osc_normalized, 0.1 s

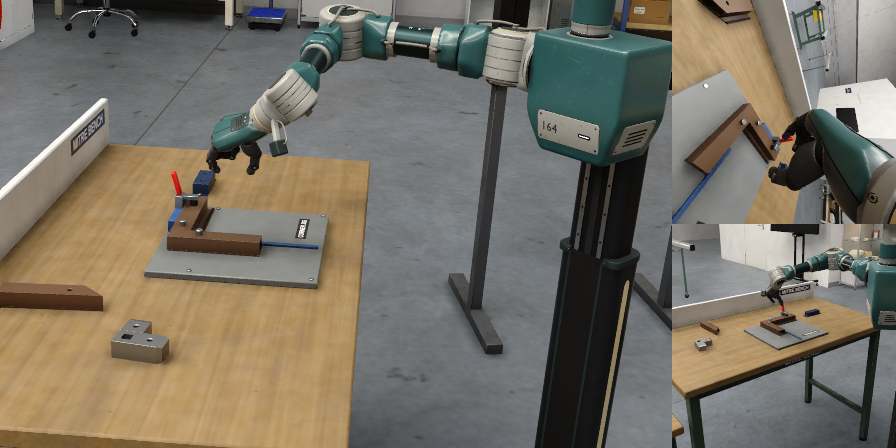R 524 -434 181, -34 -42 -84, 77 -64 1, 31, tips 15 15 124, 15 79 125, 6 43 74, -10 40 66, -22 39 59. Base. Camera 1593 1022 793, -63 -68 -37, -75 66 5

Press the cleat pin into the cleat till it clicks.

[-0.003, 0.001, 0.007, 0.000, 0.000, 0.000, 0.26, 0.000, 0.000, 0.000, 0.000, 0.000, 0.000, 0.000, 0.000, 0.000, 0.000, 0.000, 0.000, 0.000, 0.000, 0.000, 0.000, 0.000, 0.000]
